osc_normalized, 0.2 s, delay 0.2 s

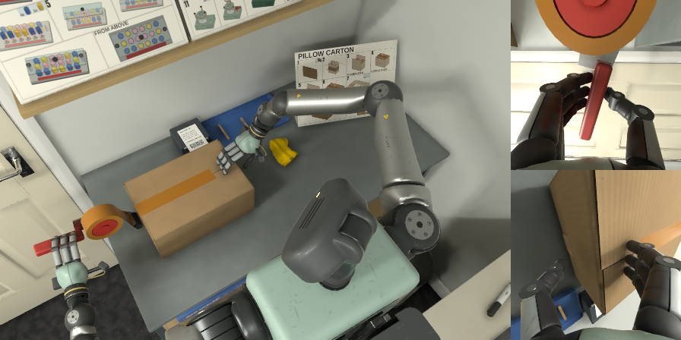R 606 -54 134, -1 56 -83, -4 83 56, 88, tips 0 -54 145, 23 52 146, 0 52 146, -23 52 146. L 574 508 177, 99 -10 3, 4 7 -100, 17, tips 0 19 144, 23 -13 146, 0 -16 146, -23 -19 146. Camera -100 259 1258, 49 -27 -83, -48 -88 1

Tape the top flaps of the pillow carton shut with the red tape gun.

[0.000, 0.000, 0.000, 0.000, 0.000, 0.000, -0.40, 0.000, 0.000, 0.000, 0.000, 0.000, 0.000, 0.000, 0.000, 0.000, 0.000, 0.000, 0.000, -0.001, -0.015, -0.023, 0.000, 0.000, 0.000, 0.97, 0.000, 0.000, 0.000, 0.000, 0.000, 0.000, 0.000, 0.000, 0.000, 0.000, 0.000, 0.000]
